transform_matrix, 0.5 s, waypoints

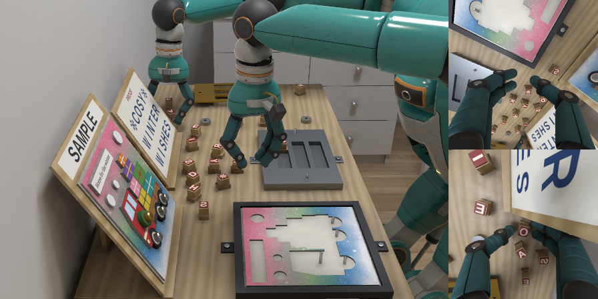R 675 -132 882, 8 12 -99, 99 -11 6, 27, tips 0 -23 146, 12 21 147, -12 22 146. L 561 209 955, 0 -1 -100, 98 22 0, 21, tips 0 20 146, 12 -18 146, -12 -19 147. Base. Camera 759 965 1408, -17 -86 -49, -98 20 -1
right matrix: 0.103 0.992 0.076 0.675 0.986 -0.112 0.121 -0.132 0.128 0.062 -0.990 0.882; gripper: 0.027; thumb: 0.000 -0.023 0.146; index: 0.012 0.021 0.147; middle: -0.012 0.022 0.146
left matrix: -0.218 0.976 0.003 0.561 0.976 0.218 -0.007 0.209 -0.008 0.002 -1.000 0.955; gripper: 0.021; thumb: 0.000 0.020 0.146; index: 0.012 -0.018 0.146; middle: -0.012 -0.019 0.147
base: 0.000 0.000 0.000

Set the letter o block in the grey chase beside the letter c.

right matrix: 0.103 0.992 0.077 0.675 0.986 -0.112 0.121 -0.132 0.128 0.063 -0.990 0.880; gripper: 0.016; thumb: 0.000 -0.017 0.146; index: 0.012 0.016 0.147; middle: -0.012 0.017 0.146
left matrix: -0.218 0.976 0.003 0.562 0.976 0.218 -0.007 0.209 -0.008 0.002 -1.000 0.956; thumb: 0.000 0.019 0.146; index: 0.012 -0.017 0.146
